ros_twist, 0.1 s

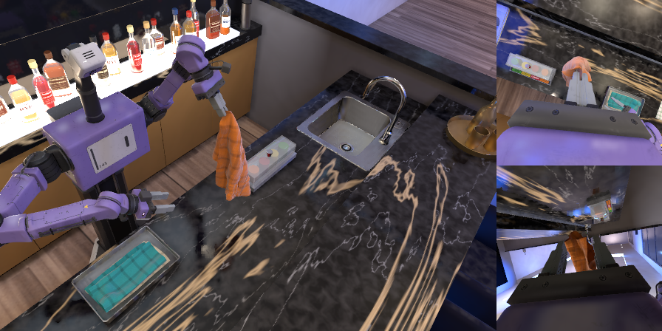R 473 -18 231, 31 84 -44, -94 35 0, 50. L 524 200 551, 51 14 -85, 18 -98 -5, 2. Base. Camera 1121 -455 1261, -40 55 -73, 75 65 8

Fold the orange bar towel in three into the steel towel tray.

right_twist: {linear: {x: 0.000, y: 0.000, z: 0.000}, angular: {x: 0.00, y: 0.00, z: 0.00}}
right_gripper: {position: 0.050}
left_twist: {linear: {x: 0.000, y: 0.000, z: 0.000}, angular: {x: 0.00, y: 0.00, z: 0.00}}
left_gripper: {position: 0.000}
cmd_vel: {linear: {x: 0.000, y: 0.000}, angular: {z: 0.00}}
